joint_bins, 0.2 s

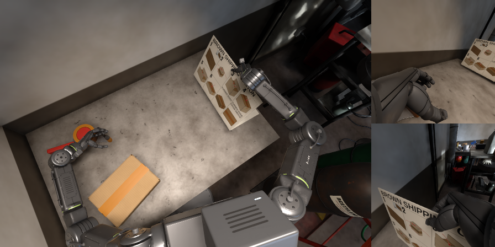R joints 66 54 -62 92 39 -70 122, 666 -328 1049, 56 39 -73, 39 -90 -19, 0, tips 13 33 104, 17 43 105, 3 41 103, -10 39 102, -23 40 92. L joints 10 44 3 81 97 -68 -3, 506 332 917, -9 -79 -61, -99 10 3, 59, tips 13 -3 104, 18 -75 105, 4 -75 105, -10 -76 102, -23 -75 92. Torso joints 763. Base. Camera 193 108 1821, 31 -16 -94, -26 -96 8

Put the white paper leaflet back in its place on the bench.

135 130 134 133 139 121 117 0 128 128 128 128 128 128 128 128 128 128 129 128 128 128 128 128 128 128 128 128 128 128 190 128 128 128 128 128 128 128 128 128 128 128 128 128 128 128 128 128 128 128
